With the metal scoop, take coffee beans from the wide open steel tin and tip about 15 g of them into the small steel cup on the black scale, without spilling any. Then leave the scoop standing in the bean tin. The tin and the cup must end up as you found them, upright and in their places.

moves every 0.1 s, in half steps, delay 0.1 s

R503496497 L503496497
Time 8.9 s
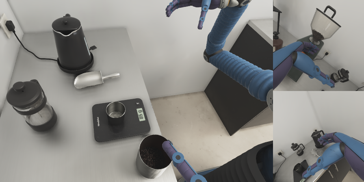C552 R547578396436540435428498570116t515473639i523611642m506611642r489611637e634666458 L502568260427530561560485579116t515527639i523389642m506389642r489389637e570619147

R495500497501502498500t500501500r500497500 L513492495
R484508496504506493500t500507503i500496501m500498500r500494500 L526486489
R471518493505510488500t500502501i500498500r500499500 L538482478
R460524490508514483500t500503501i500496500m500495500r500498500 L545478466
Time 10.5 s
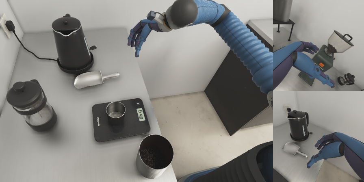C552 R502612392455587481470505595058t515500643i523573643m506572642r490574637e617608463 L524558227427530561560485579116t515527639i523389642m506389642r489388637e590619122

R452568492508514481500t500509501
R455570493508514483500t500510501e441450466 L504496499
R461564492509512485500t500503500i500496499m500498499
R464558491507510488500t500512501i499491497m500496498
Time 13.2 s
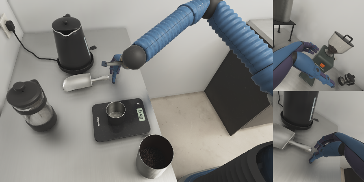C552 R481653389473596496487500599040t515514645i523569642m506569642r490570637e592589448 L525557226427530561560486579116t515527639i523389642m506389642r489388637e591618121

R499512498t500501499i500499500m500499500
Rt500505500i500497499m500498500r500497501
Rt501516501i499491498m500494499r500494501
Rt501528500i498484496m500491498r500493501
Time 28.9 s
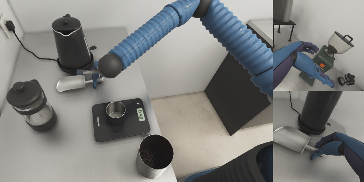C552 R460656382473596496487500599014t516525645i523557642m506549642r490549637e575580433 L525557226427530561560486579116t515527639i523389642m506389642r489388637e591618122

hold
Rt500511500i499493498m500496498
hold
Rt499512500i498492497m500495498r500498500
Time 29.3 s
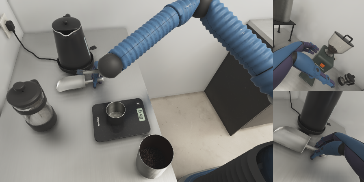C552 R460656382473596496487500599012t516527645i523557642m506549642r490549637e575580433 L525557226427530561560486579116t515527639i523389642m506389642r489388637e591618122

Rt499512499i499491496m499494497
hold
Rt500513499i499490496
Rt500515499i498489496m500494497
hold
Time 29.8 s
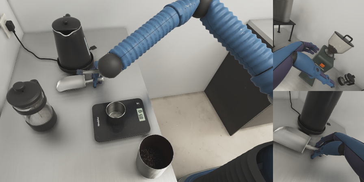C552 R460656382473596496487500599008t515530645i523557642m505549642r489549637e575580433 L525557226427530561560486579116t515527639i523389642m506389642r489388637e591618122

Rt500516498i498488495m500493497r500498499
hold
Rt500517497i498486494m500492496
Rt500519498
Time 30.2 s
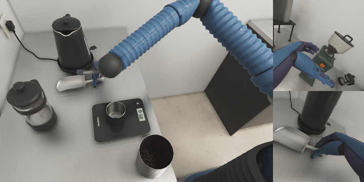C552 R460656382473596496487500599008t516530645i522557642m506549642r489549637e575580433 L525557226427530561560486579116t515527639i523389642m506389642r489388637e591618122

R504490499
R504474499t500521498i498485494e498502499
R503452497t500516498i498486494
R503436497t499510498i499488495m499493497r501495498
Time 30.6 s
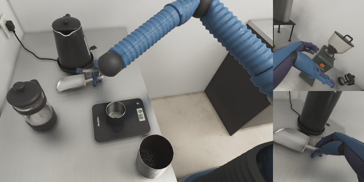C552 R461653382473596496487500599005t516533646i522558642m506549642r489550637e575580434 L525557226427530561560486579116t515527639i523389642m506389642r489388637e591618122

R506424492504498501500t499510498
R511422485508494500500t499513498i499486494
R518424473512486497500t500518498i498485493m500494496
R525430460519480495500t500521498i498483493m500494496
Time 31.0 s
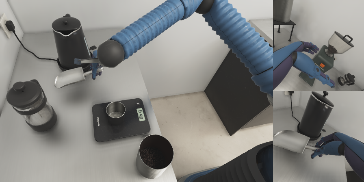C552 R462638380473596499483496599007t515531645i523558642m505547642r490547637e577575433 L525557226427530561560486579116t515527639i523389642m506389642r489388637e591618121

R531436453523476494500t500522497i498483492m500493496e494466477
R532438448523474494500
R532444450523474494500
R532442450526474495500
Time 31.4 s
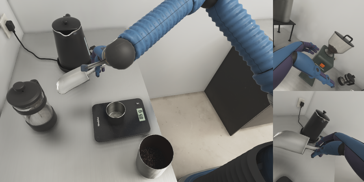C552 R468625371477597511465482592005t516533645i523558642m505547641r490548637e578567429 L525557226427530561560486579116t515527639i523389642m506389642r489388637e591618122

R532444450526474495500
R532444448523474494500
R534446450523474494500
R534446450523474494500
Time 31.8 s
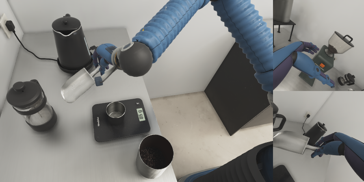C552 R475613359478594526445466576005t516533645i523558642m505547641r490548637e579555423 L525557226427530561560486579116t515527639i523389642m506389642r489388637e591618122

R534448450523474494500e502468475
R534448450523474494500
R532450450523474494500i497482492m500494497r500497499
R534450450523474494500
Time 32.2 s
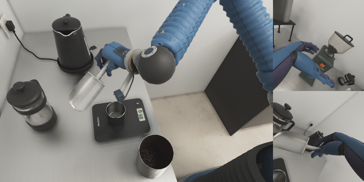C552 R481603351476590536432458559005t516533645i523558642m505547641r490548637e581549419 L525557226427530561560486579116t515527639i523389642m506389642r489388637e591618122

R534450450523474494500
R534450450524474496500
R535450452524474496500
R537452451523474494500
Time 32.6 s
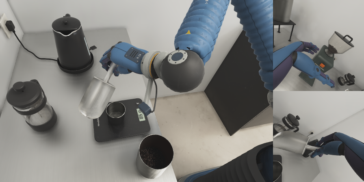C552 R488593341472583547420452536005t516533645i523558642m505547641r490548637e584540414 L525557226427530561560486579116t515527639i523389642m506389642r489388637e591618122

R535452452523474494500e508472477
R535450452523474494500
R535454454523474494500
R535456454523474494500
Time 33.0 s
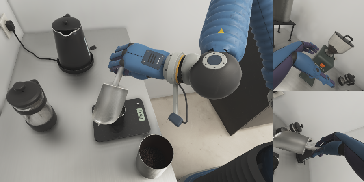C552 R495583331465575556413452511005t516533645i523558642m505547641r490549637e588533409 L525557226427530561560486579116t515527639i523389642m506389642r489388637e591618122

R535462454521474494500
R534472456521476494500e499490488
R533484458521478494500t499520497m500495498e480510495
R529498461519478495500e478512495
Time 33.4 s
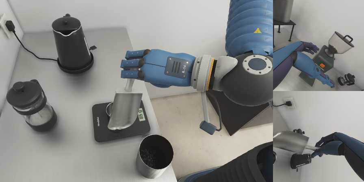C552 R501576321457567561411456486005t516533645i523558642m505547641r490549637e591528406 L525557226427530561560486579116t515527639i523389642m506389642r489388637e591618122

R529502461519476495500e489502490
R531502461519476495500
R533502460519478495500e490498486
R533504460521478494500e475512492
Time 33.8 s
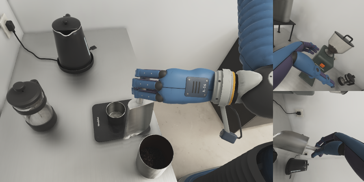C552 R507576313449559563414463465004t515534645i523558642m505548642r490549637e590528405 L525557226427530561560486579116t515527639i523389642m506389642r489388637e591618122

R531504461521478494500e473514493
R530504463519478495500
R530504465519478495500e487504489
R529500468517480495500e474516494
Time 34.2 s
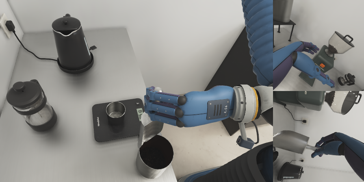C552 R513578304441551562420474446004t515534645i523558642m505548642r490549637e587529403 L525558226427530561560485579116t515527639i523389642m506389642r489388637e591618122

R522502474514484496500e472520497
R516500481510488497500e484508494
R510500491506492498500
hold
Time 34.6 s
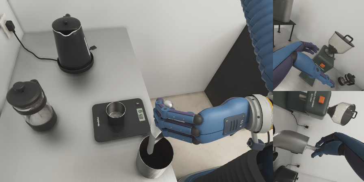C552 R516578298435547560426482435004t515534645i523558642m505548642r490549637e584531402 L525557226427530561560485579116t515527639i523389642m506389642r489388637e591618122

R504496501
hold
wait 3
R503498503
hold
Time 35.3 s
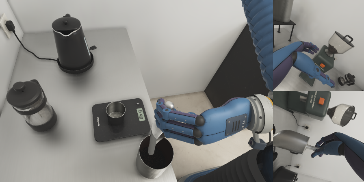C552 R517578298435547560427482434004t515534645i523558642m505548642r490549637e584531402 L525557226427530561560485579116t515527639i523389642m506389642r489388637e591618122

hold
R502500501
R504514501503498503500
R507534502503498505500
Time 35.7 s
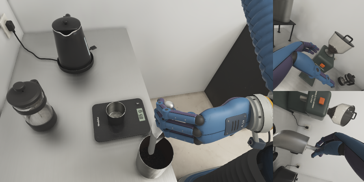C552 R517579299435547560427482434004t515534645i523558642m505548642r490549637e584531403 L525557226427530561560485579116t515527639i523389642m506389642r489388637e591618122

R509556504506496507500e475516492
R511570503506494509500e468522490
R509576504506494507500e463522485
R507572504504496507500e449538488
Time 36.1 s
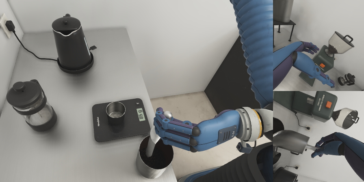C552 R518592299430540559430481431004t515534645i523558642m505548642r490549637e578534401 L525558226427530561560485579116t515527639i523389642m506389642r489388637e591618122

R505568503e436556492
R502566501502500501500e443550488
R501554502
R501542502499500498500
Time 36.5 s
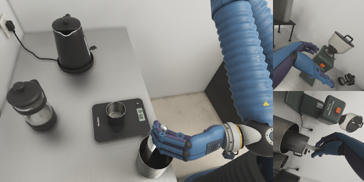C552 R518606299428537559432481430004t515534645i523558642m505548642r490549637e569542399 L525557226427530561560485579116t515527639i523389642m506389642r489388637e591618122

R499528504494500493500
R499518504491500490500t501520497r500497499
R497508505491500488500
R497500505491500488500
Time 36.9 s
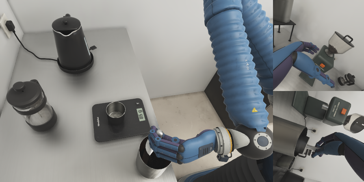C552 R518613300430542558431481430004t515534645i523558642m505548642r490549637e567546400 L525557226427530561560485579116t515527639i523389642m506389642r489388637e591618122

R497498505489500488500
R499498504488500487500
R499498504490500486500
R497496505491500488500
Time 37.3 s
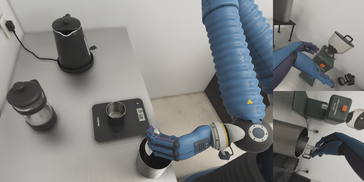C552 R517615301434552554429482432004t515534645i523558642m505548642r489549638e568549405 L525557226427530561560485579116t515527639i523389642m506389642r489388637e591618122

R495498503489500488500
R495498505488500487500
R497498505490498486500
R497498505491498488500
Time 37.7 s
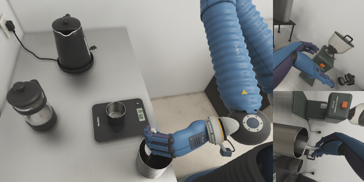C552 R516615301440562550428484433004t515535645i523558642m505548642r489549638e570552410 L525557226427530561560485579116t515527639i523389642m506389642r489388637e591618122

R495498505491500488500t500516497i498483492m500497498r500498500e499524521
R494498508491500488500t499510498i498486494m501499499
R494498508491500490500t499510498r500499500
R493496506491500490500i498485494
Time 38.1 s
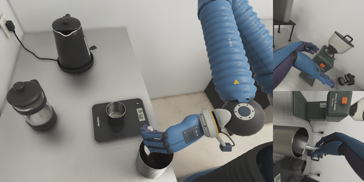C552 R514616303446571545426486434006t515533645i523559642m506548642r489550638e572556416 L525557226427530561560485579116t515527639i523389642m506389642r489388637e591618122

R493492506493502487500t499511499
R493488506493504487500e510494506
R493484506493504487500e511490503
R493482506493504487500t500513498e505498505
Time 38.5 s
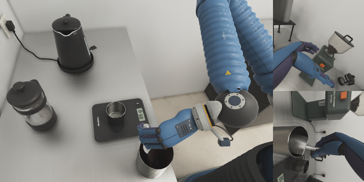C552 R513616304453578542424489436006t515533645i523559642m507549642r489550638e574556418 L525557226427530561560486579116t515527639i523389642m506389642r489388637e591618122

R492484508492504486500t500511498e502508508
R488484509492504486500t500514498i498484493m499497499e501512512
R487486512490502486500t500518498i497482493m499496499r500498499
R488484511488500487500t500521498i497481492m500495498r500497499
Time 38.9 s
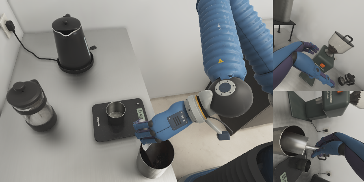C552 R511614305462584539422493438007t515532645i523559642m506549642r489550638e575557420 L525558226427530561560485579116t515527639i523389642m506389642r489388637e591618122

R496490507t500521497
hold
R501496498r501498499
hold
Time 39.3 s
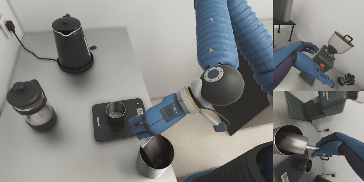C552 R509612307467588534421494439004t515535645i522559643m507548643r489550638e576559423 L525557226427530561560486579116t515527639i523389642m506389642r489388637e591618122

hold
Rr500496498
R504496499
R503498497
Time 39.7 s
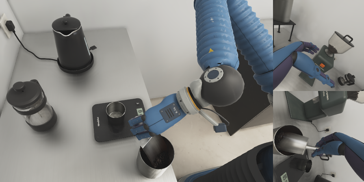C552 R509612307467588535421494439004t515535645i522559643m507548643r490550638e576559423 L525557226427530561560486579116t515527639i523389642m506389642r489388637e591618122

hold
hold
hold
R497492505494500493500
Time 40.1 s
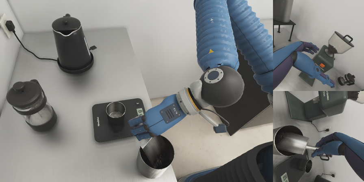C552 R509613306467588535421494439004t515535645i522559643m507548643r489550638e576559423 L525557226427530561560486579116t515527639i523389642m506389642r489388637e591618122

R490488511491500488500
R485488514488500487500
R485490512488500487500
R485492512488500487500
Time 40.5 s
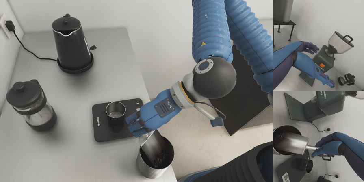C552 R507612308473592530421496439004t515535645i522559643m507548643r489550638e577561425 L525557226427530561560486579116t515527639i523389642m506389642r489388637e591618122

R487492512488500487500
R485492514488500487500
R481490515490500486500
R476482521491500490500
